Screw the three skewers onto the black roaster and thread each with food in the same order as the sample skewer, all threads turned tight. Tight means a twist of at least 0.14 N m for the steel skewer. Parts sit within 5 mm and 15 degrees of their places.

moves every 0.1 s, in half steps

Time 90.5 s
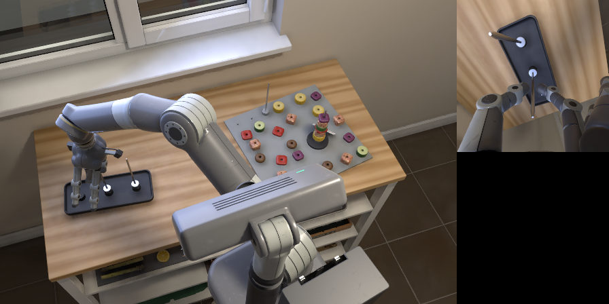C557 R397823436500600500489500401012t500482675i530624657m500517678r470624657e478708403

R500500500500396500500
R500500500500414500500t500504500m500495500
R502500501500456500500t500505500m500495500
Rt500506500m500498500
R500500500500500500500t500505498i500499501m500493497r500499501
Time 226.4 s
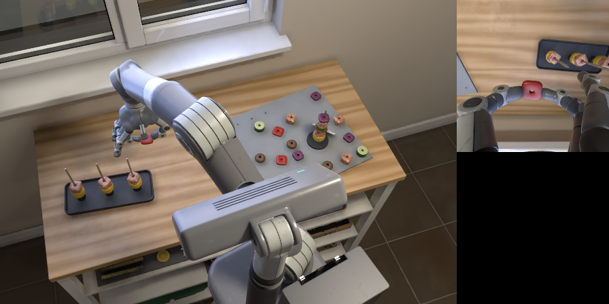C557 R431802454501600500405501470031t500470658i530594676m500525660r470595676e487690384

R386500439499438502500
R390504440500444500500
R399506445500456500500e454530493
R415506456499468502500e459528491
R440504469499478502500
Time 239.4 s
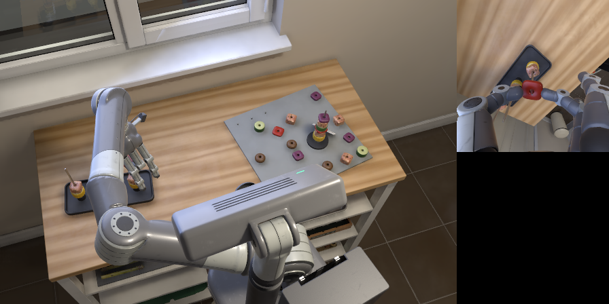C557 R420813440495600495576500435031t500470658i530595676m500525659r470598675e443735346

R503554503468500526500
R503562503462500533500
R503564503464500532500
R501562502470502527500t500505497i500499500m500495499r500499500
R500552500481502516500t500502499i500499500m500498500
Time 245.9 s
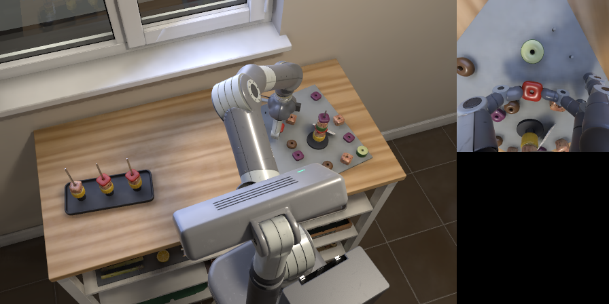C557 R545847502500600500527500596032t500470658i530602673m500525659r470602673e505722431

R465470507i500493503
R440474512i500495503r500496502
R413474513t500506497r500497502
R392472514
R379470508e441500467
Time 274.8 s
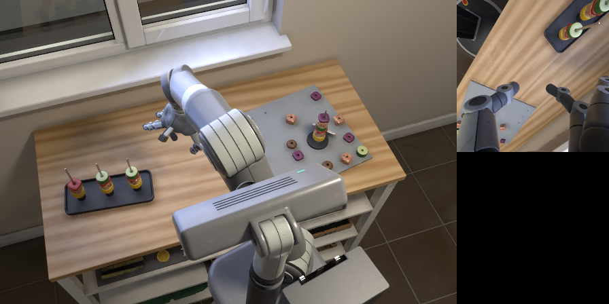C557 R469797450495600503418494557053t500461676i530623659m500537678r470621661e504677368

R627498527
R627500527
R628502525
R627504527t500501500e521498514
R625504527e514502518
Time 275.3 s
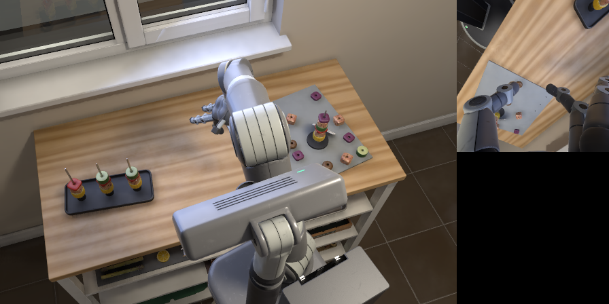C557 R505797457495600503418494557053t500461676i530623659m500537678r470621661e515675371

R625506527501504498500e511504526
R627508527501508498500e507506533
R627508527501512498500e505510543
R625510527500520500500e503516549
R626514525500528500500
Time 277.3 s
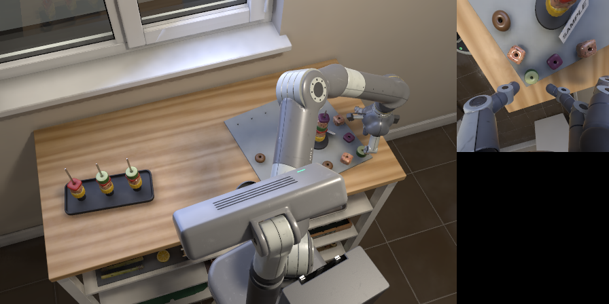C557 R620836478500600505509495600052t500461676i530623659m500537678r470621661e545718434

R498504501501500498500
hold
hold
R500498500
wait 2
R498498499
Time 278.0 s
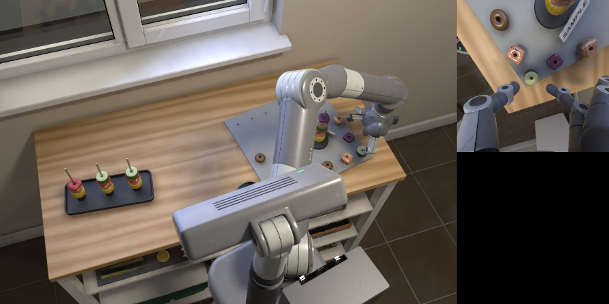C557 R620836478500600505509495599052t500461676i530623659m500537678r470621661e544718434

hold
hold
hold
R500516500
R502534501
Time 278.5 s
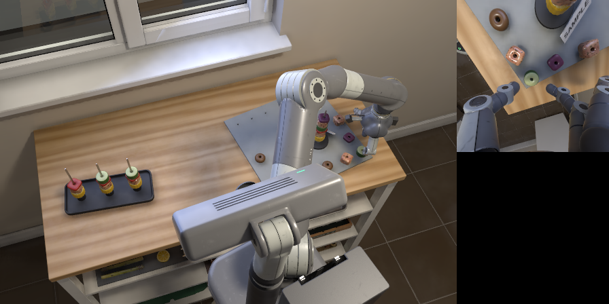C557 R620838478500600505509495599052t500461676i530623659m500537678r470621660e544719434

R502548501
R502552499t500504500i500502498m500495500r500504496
R501544498t500505500
R500530500t500505500m500494500
R498514501t500505500m500494500
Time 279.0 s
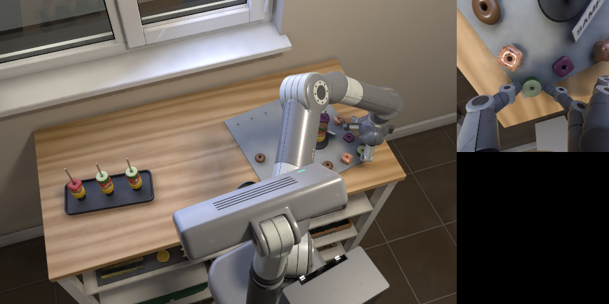C557 R620849478500600505509495600043t500465676i530622659m500532678r470620661e547725437

Rt500505500m500494500
R501500498t500505500m500494500
Rt500501500m500498499
Rt500503499i500501499m500494498r500503497
Rt500506498i500498502m500489496r500499500
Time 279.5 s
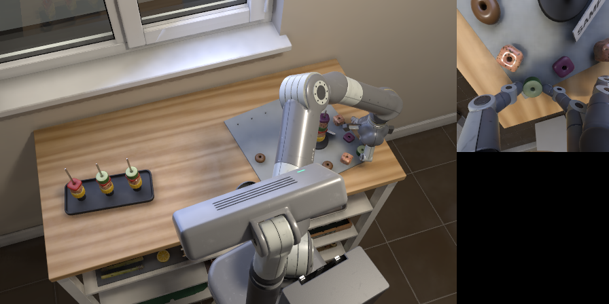C557 R620850478500600505509495599036t500469676i530621660m500528678r470619662e547725437

Rt500507498i500494505m500487496r500495504
Rt500507498i500492506m500488497r500494504
R500492500t500508498i500492506r500495503
R500480500i500494504r500498502e492492498
R498466499i500498501r500501500e489486495
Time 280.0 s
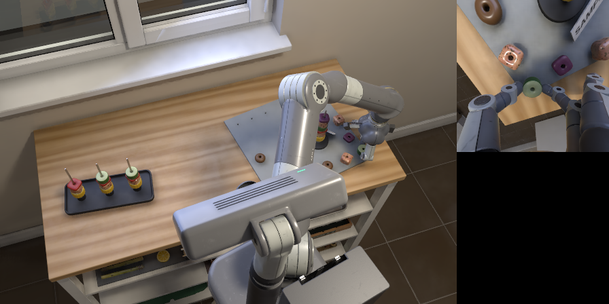C557 R620848478501600505509495599034t500469676i530608670m500527678r470607671e546724437

R496454499
R492436498
R480416497
R457404496
R432404498e437440459
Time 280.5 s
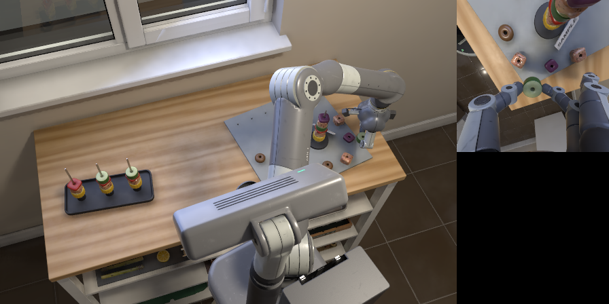C557 R613825478501600506509494599034t500469676i530603673m500527678r470608671e539712430

R409414498e425444456
R395428498e423448449
R387440496e424454446
R381450494e424458444
R377458493e429464441
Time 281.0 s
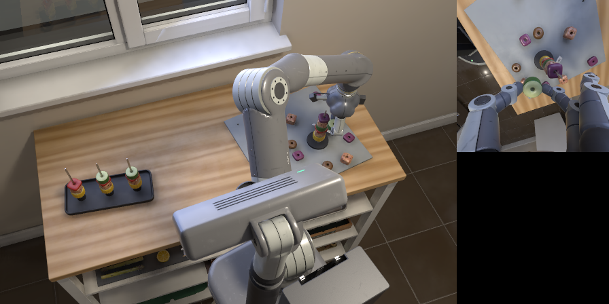C557 R583807477501600506509494599034t500469676i530603673m500527678r470607671e518697415

R375466492e434470438
R374470490e437474437
R375474488e441478438
R373478485e445482437
R374482484e449486438
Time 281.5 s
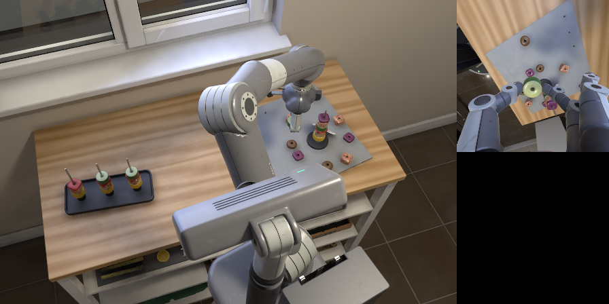C557 R552800474501600506509494599034t500469676i530603673m500527678r470607671e500689397

R374484484e453490439
R372486481e456494442
R372488481e458498443
R375490480e459502445
R375492478e460506449
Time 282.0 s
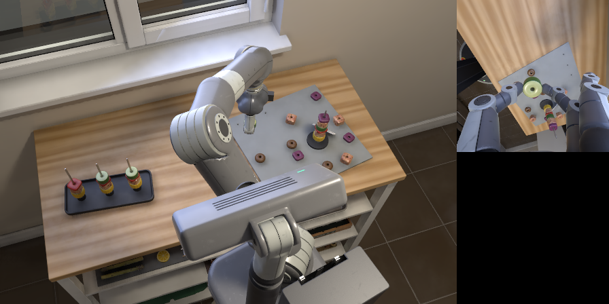C557 R513796469501600506509494599034t500469676i530603673m500527678r470607671e487688380

R376492476e461508452
R376494474e463512454
R375496473e464514457
R377498472e464518459
R378498470e465520461
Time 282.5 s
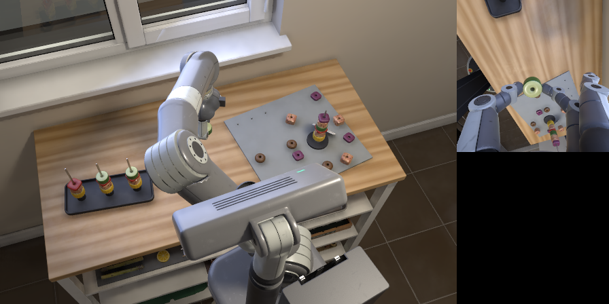C557 R478795462501600506509494599034t500469676i530603673m500527678r470607671e476692366

R378498470e466522466
R376500470e465526468
R376502468e465528469
R379500466e466530474
R379500464e467532476
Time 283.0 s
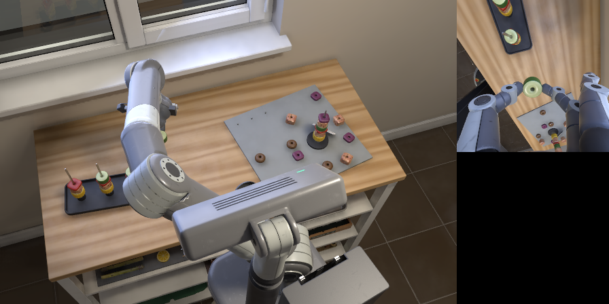C557 R447795454501600505509495599034t500469676i530603673m500527678r470607671e465700357

R380502462e468534481
R380504462e467536485
R380506462e466540488
R380504460e467542493
R381504458e469542498
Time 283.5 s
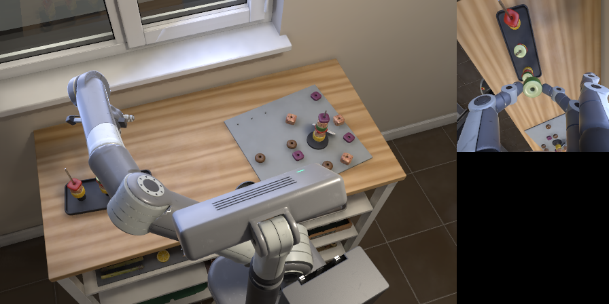C557 R409796443501600505509495599034t500469676i530603673m500527678r470607671e456711353

R383504459e470546504
R382506461e470550510
R390506463e472548517
R405504469e477546523
R427502478
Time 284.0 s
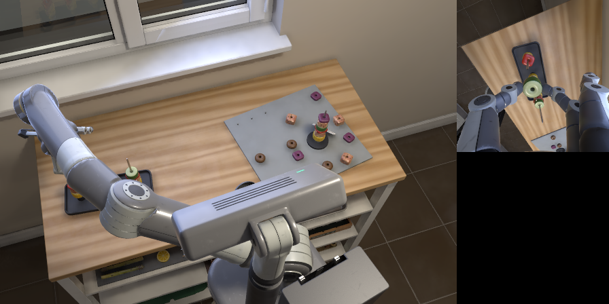C557 R379798433502600505508494599034t500469676i530603673m500527678r470607671e447725357

R450500486
R471498494
hold
hold
hold
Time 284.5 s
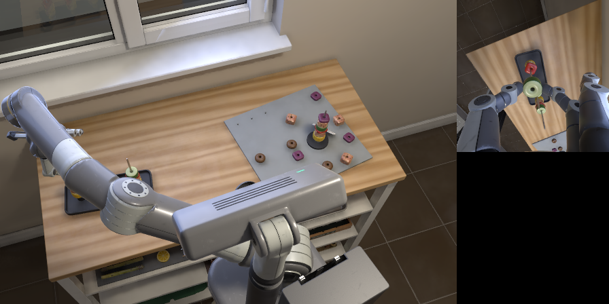C557 R374797431501600505509495599034t500469676i530603673m500527678r470607671e446729361

hold
R500514500
R501526498
R501534498
R500534500
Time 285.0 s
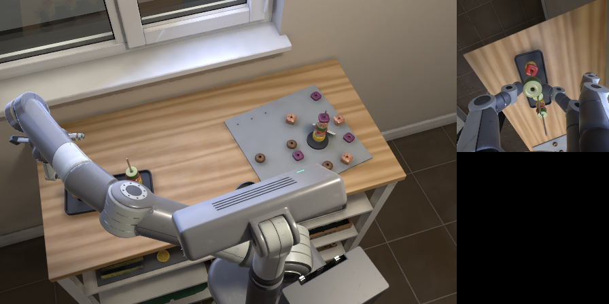C557 R374804431501600505509495600034t500469676i530603673m500527678r470607671e445731360

R502532501
R502534501
R502542501
R500552500
R500560500e487530494
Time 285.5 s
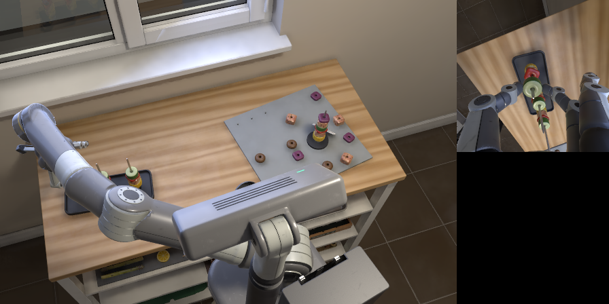C557 R374814431501600505508495600034t500469676i530603673m500527678r470607671e444735359

R500564500t500506498i500504498m500492498r500501500
R500556500t500502499i500501499m500497499
R500540500t500499500i500499500m500501500
R500518500t500498500m500502500r500500501
R502504501t500497500i500500501m500503500r500498502
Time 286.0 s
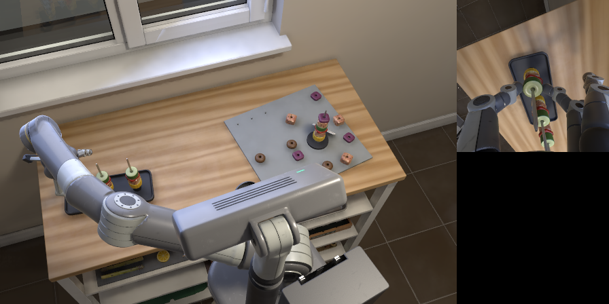C557 R373827431501600505508495600037t500468676i530603673m500529678r470608670e441741358

Rt500496500i500501500m500504500r500499501
Rt500493500i500511493m500507500r500508494
Rt500495500i500514491r500513490
R500496500i500508494r500509493
R500480500i500511491r500507494
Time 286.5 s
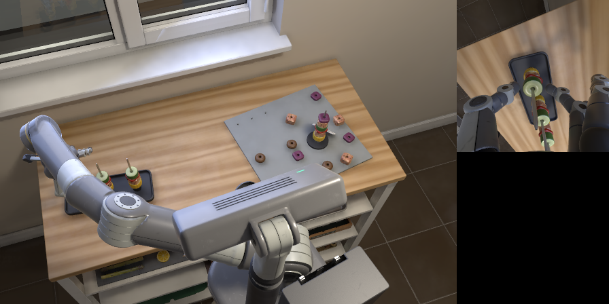C557 R374826431500600505509495599051t500462676i530615665m500536678r470613667e442740358

R500462500t500499500i500510492
R502446501i500508493r500512490
R504438501r500513489
R508452500r500510491
R514470502r500504496
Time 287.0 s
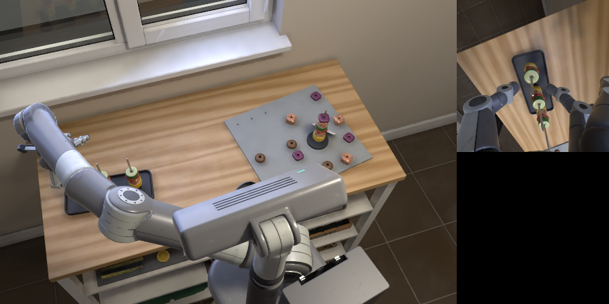C557 R375813431500600505508495599052t500461676i530624657m500537678r470622659e444734358

R532488505r500503497e507482483
R553496511r500503497e509476474
R579502516
R600506522
R615510526r500503497
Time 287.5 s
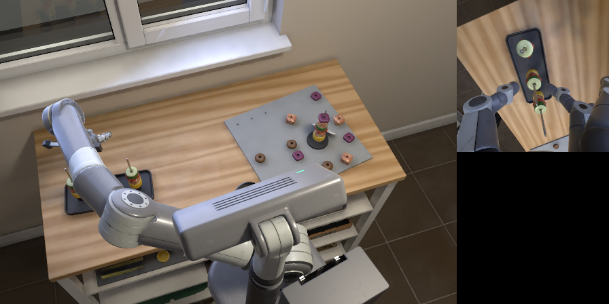C557 R392813435500600505508495600052t500461676i530624657m500537678r470621660e448724351

R620510531e522458487
R621512534e519464497
R622512538r500503497e521466508
R622514540
R620514540r500503497
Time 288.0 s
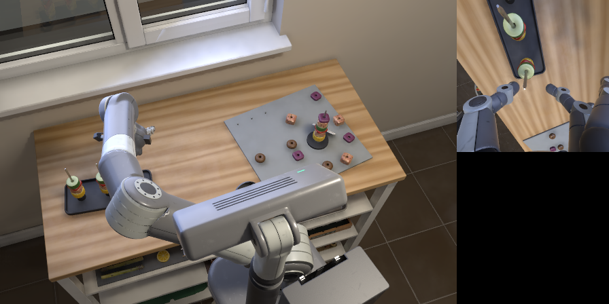C557 R429817445499600505508495600052t500461676i530624657m500537678r470619662e454713352

R617514541r500503497
R618514545501502498500r500503497e516482538
R618514547501504498500r500503497e513488543
R615514549501506498500m500499500r500507494e515488550
R617514551502506499500t500503500i500498502m500494499r500506494e517490557
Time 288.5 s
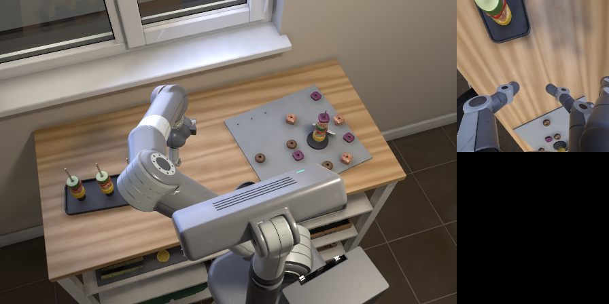C557 R462821457500600505511495599052t500461676i530624657m500536678r470619662e460707364

R617516551502506499500t500501500i500501500m500499500r500507493e518496561
R614516553502508499500r500505496e519500566
R612516554502508499500e522504570
R611516558502508499500e525506575
R612516560502510499500r500504496e526512578
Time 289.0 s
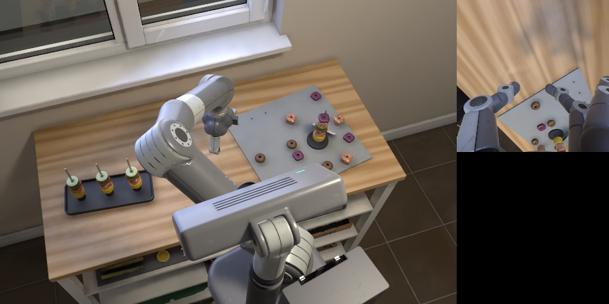C557 R491825471501600507518493598049t500462676i530624658m500535678r470622660e467707384

R611514562502510499500e529516581
R608514561502508499500r500503497e536518581
R609516564504508499500r500503497e540522582
R606516565504508499500e544526581
R606516567502508499500e550532580
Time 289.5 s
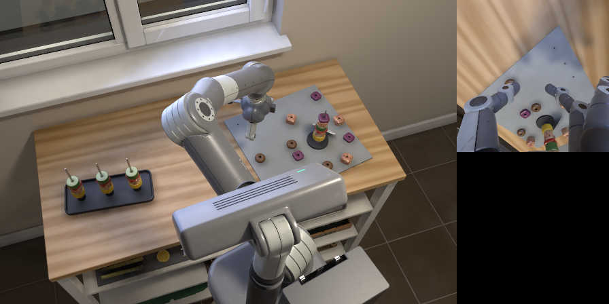C557 R525830490502600508526492596049t500462676i530624658m500535678r470621660e478713407

R605516569502508499500e555536578
R603516570504508501500r500503497e558538574
R599514571504508501500
R586512565
R569512557502504499500r500503497
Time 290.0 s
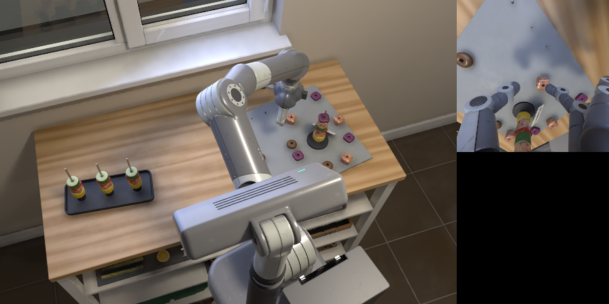C557 R552834508503600508532491594050t500462676i530624658m500535678r470619662e496724428

R548508543
R530504527r500503497
R513502514r500506494
R503500505
hold
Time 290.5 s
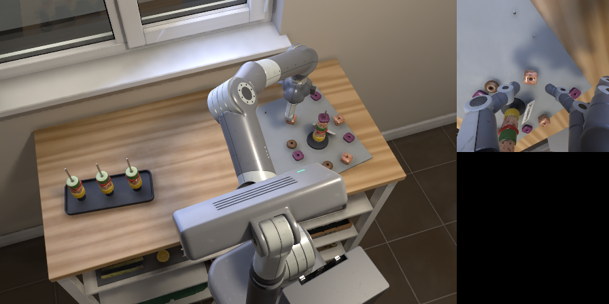C557 R558836513503600509533490594050t500462676i530624658m500535678r470619662e502728433

hold
R500516500r500506495
R500534500e496520507
R499546502e495530511
R502552501t500504500m500496500
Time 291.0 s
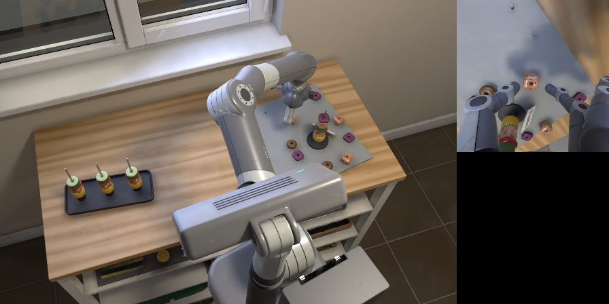C557 R558843514503600509533490594049t500462676i530624658m500535678r470624657e502732435

R502544501t500505500m500495500
R500530500t500505500m500495500
R498514499t500505500m500495500
Rt500505500m500495500
Rt500505500m500495500
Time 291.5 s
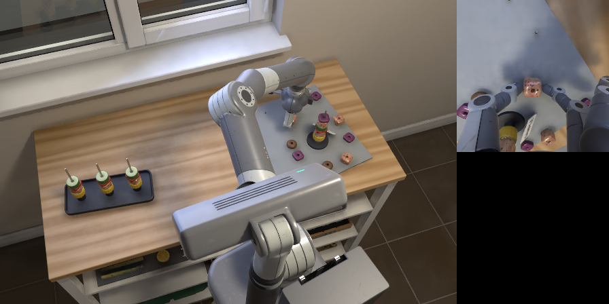C557 R558849514504600509533490594036t500469676i530624658m500528678r470625657e502736437

Rt500505500m500495500
Rt500501500m500497499
Rt500503499i500499501m500493498r500498501
R500498500t500506498i500495504m500489496r500494505
R500486500t500507497i500491507m500488496r500493506
R497474497t500509498i500492506r500492506
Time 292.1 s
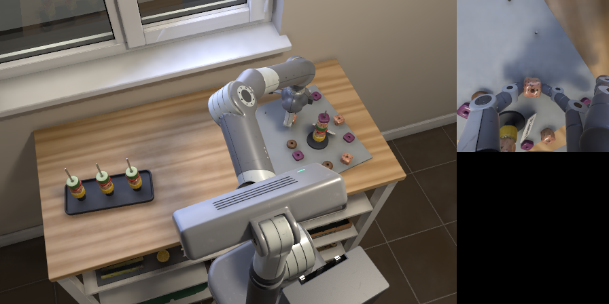C557 R558848514503599509533490594031t500471676i530618662m500525678r470620661e502735436

R484470491t500508498i500492506m500489497r500492506
R467468483i500492505r500492506
R444464470i500492505r500492505
R423460458i500492505r500492505e440458448
R406456449i500492505r500492505e429458435
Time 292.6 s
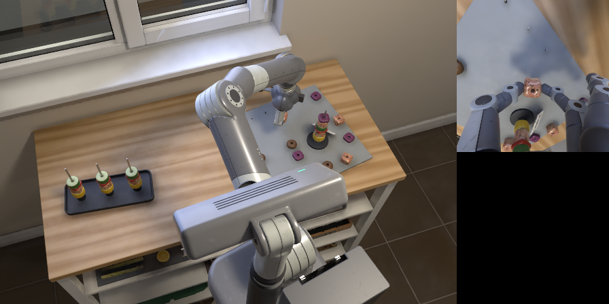C557 R549839509503599510533489594030t500472676i530607670m500525678r470608670e493726428

R395454444i500492505r500492504e427458426
R392454441
R392456441
R392456441i500499500r500495502
R392456441e446472410
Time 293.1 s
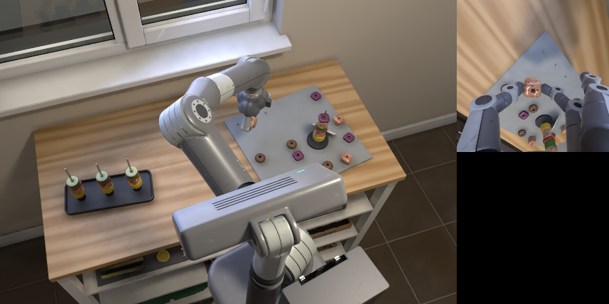C557 R516826492504599511533489594030t500472676i530598675m500525678r470598675e475713405

R390458440e449478407
R388460440i500498501e459480408
R390460440e467482410
R390462440e470488413
R388462440e474492414
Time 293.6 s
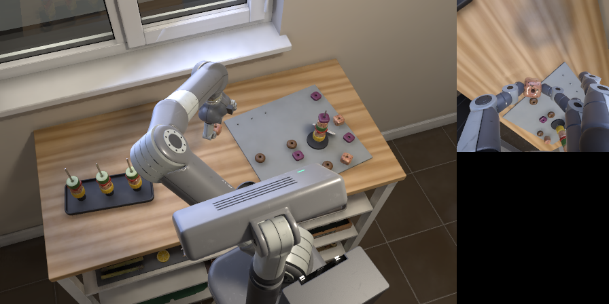C557 R489815477503599510533489594030t500472676i530596676m500525678r470595676e463708379

R388462440
R390464440
R390466440
R388466440e484508431
R388468440e484514437
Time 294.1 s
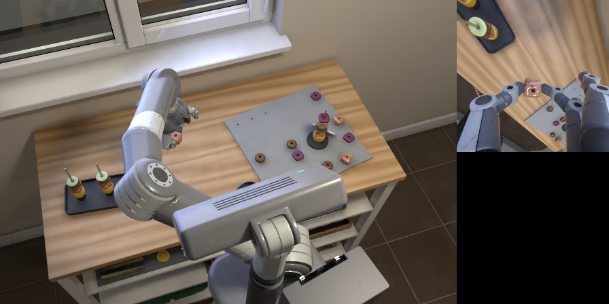C557 R457805460503599510533489594030t500472676i530596676m500525678r470595676e458708357

R388470440e488514445
R390472440
R402478448500502500500
R417486456
R440492469
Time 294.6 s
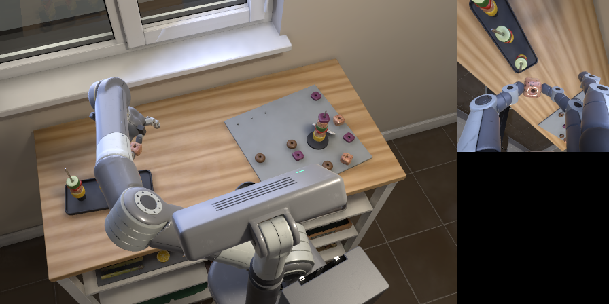C557 R426797444504599511534489593030t500472676i530596676m500525678r470595676e455712345

R462496479
R482498489
R495500496
hold
hold
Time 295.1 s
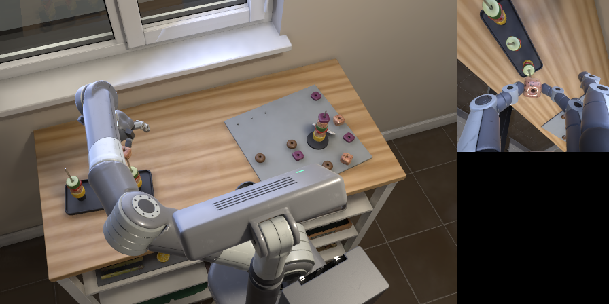C557 R420797441504599510534489593030t500472676i530596676m500525678r470595676e455713343

hold
hold
R500512500
R500524500
R500530500e488518497
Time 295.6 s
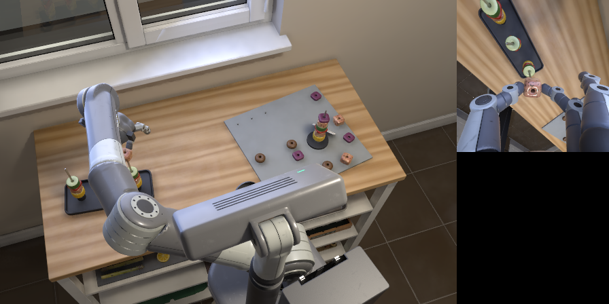C557 R420800441504599510534489593030t500472676i530596676m500525678r470595676e454714344

R500532500
R501532498
R502532501
R502532501
R500534500
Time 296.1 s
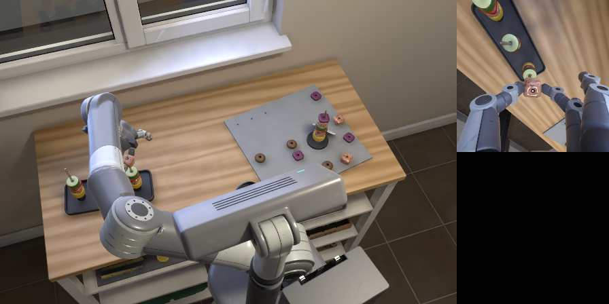C557 R420810441504599510534489593030t500472676i530596676m500525678r470595676e451718344

R499542498
R500550500t500506498m500492498
R502546501t500502499m500497499e487524501
R502534501t500499500m500501500e490520499
R500518500t500498500m500502500e494510498
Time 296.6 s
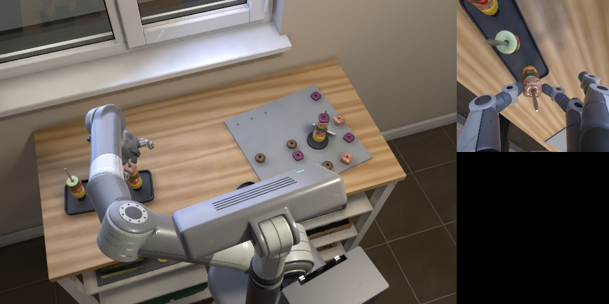C557 R420821441504599510534489593033t500470676i530596676m500527678r470595676e448724344

R500504500t500497500m500503500e498502499
Rt500496500m500504500
Rt500493500i500514492m500507500r500514493
Rt500495500i500517490r500520489
R500496500t500496500i500516490m500504500r500520488
